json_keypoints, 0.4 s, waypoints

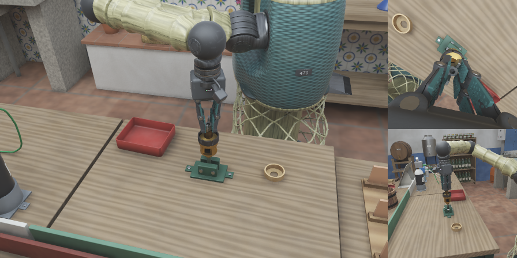R 587 -383 189, -1 -1 -100, 5 -100 1, 16. Camera 1334 -431 754, -79 1 -62, 5 100 -4
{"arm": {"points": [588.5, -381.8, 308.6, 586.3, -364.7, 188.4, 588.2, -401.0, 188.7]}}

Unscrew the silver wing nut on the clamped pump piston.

{"arm": {"points": [589.8, -381.8, 309.3, 580.8, -375.7, 189.3, 596.3, -388.3, 189.2]}}
